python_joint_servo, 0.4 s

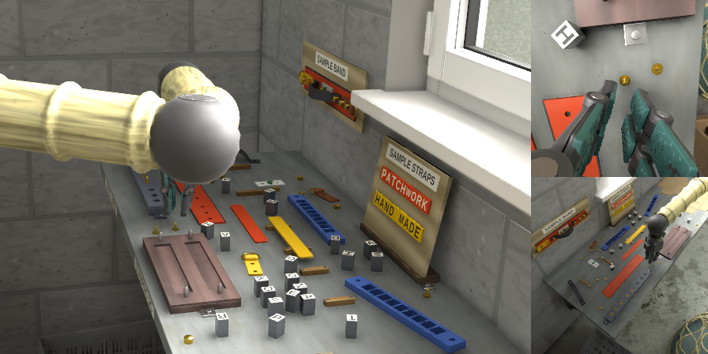R joints 90 48 85 125 -92 -86 18, 583 -123 47, -2 0 -100, -86 51 2, 18. Torso joints 492. Camera 88 -1552 612, 41 86 -32, 91 -42 4
arm.servo_j([1.564, 0.833, 1.487, 2.181, -1.608, -1.503, 0.312])
arm.gripper.move(0.018)
torso.move(0.492)

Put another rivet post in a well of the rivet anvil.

arm.servo_j([1.534, 0.835, 1.474, 2.183, -1.648, -1.487, 0.315])
